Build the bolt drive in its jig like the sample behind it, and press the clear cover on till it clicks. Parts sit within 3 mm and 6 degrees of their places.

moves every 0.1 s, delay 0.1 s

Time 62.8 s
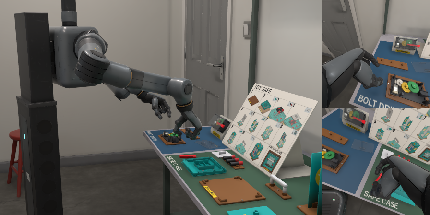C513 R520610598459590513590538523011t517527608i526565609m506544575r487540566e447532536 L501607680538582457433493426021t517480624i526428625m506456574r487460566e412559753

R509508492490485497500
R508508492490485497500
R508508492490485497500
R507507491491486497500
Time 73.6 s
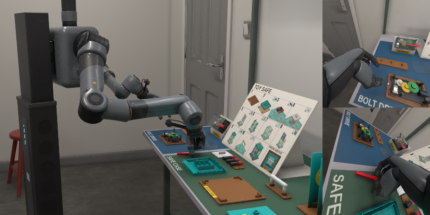C513 R530627602501600502533498594002t517531607i525557609m506544568r487540560e440568552 L501607680538582457433493426021t517480624i526428625m506456574r487460566e412559753

R500489500t501506498m500500497r500501498
R499489500
R499493500
Rm500501499r500501499
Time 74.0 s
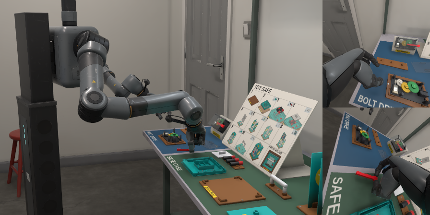C513 R530623602501600501533498594002t517531607i525557609m506544565r487541558e440567551 L501607680538582457433493426021t517480624i526428625m506456574r487460566e412559753

hold
hold
R500497502500503500500
R499494504500506500500
R497491507500509500500
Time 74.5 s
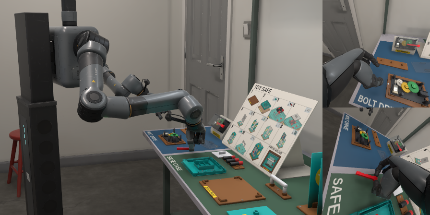C513 R529622603501600502536498593003t517532607i525557609m506545564r487542557e439567551 L501607680538582457433493426021t517480624i526428625m506456574r487460566e412559753

R495489508500511500500
R494487510500514500500
R494485512500517500500
R493485513500518500500
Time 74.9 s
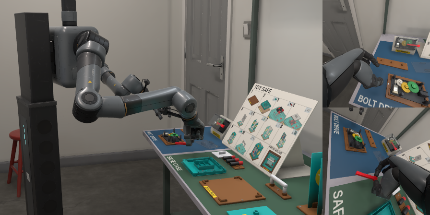C513 R528617606501600501553498585003t517532607i525557609m506545564r487542557e433568552 L501607680538582457433493426021t517480624i526428625m506456574r487460566e412559753

R493486514500518500500
R493488515500518500500
R492490516500518500500
R492493517500518500500
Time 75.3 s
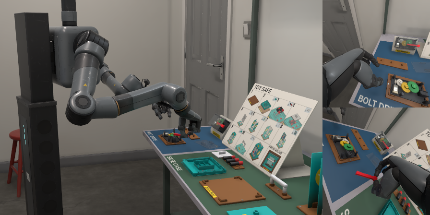C513 R525611612501600501574499568003t517532607i525557609m506545564r487542557e427572556 L501607680538582457433493426021t517480624i526428625m506456574r487460566e412559753

R491496518500518500500
R491498519500517500500
R491499519500517500500
R491501519500518500500
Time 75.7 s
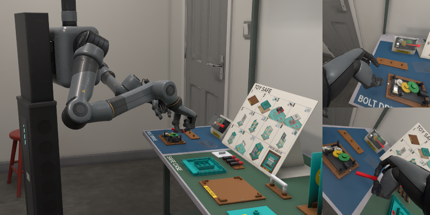C513 R521609620501600502589498546003t517532607i525557609m506545564r487542557e423579564 L501607680538582457433493426021t517480624i526428625m506456574r487460566e412559753

R491503519500518500500
R491504519500518500500
R490505519500518500500
R491505518499517500500
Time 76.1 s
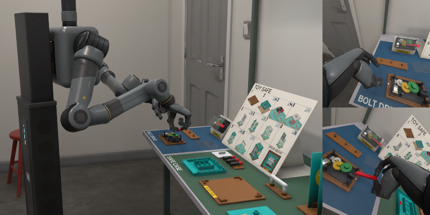C513 R517610628501600502598499520003t517532607i525557609m506545564r487542557e419585576 L501607680538582457433493426021t517480624i526428625m506456574r487460566e412559753

R492506516499515500500
R494507513500512500500e497506516
R496508509500509500500e500503505
R498512504500505500500e503499494
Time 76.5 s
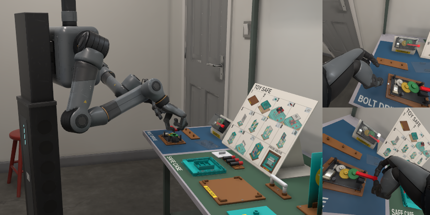C513 R514612635501600502600499499003t517532607i525557609m506545564r487542557e418588583 L501607680538582457433493426021t517480624i526428625m506456574r487460566e412559753

R499514501e502498492
R499510500e500499495
hold
hold
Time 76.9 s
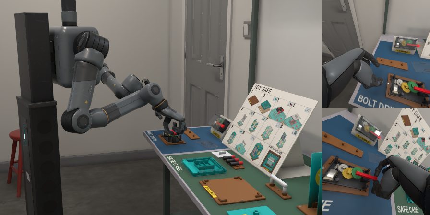C513 R513617636501600502600499496003t517532607i525557609m506545564r487542557e419587580 L501607680538582457433493426021t517480624i526428625m506456574r487460566e412559753

R500500500
hold
R500501500500500498500
R500502501501500496500
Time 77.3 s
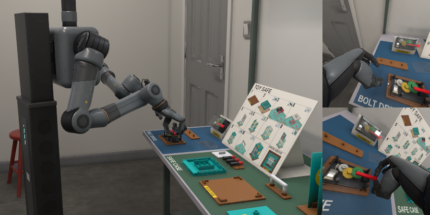C513 R513617636502600502600498496003t517532607i525557609m506545564r487542557e418587580 L501607680538582457433493426021t517480624i526428625m506456574r487460566e412559753

R499502501501500496500
R499502500501500497500
R500504500500500498500
R501506500
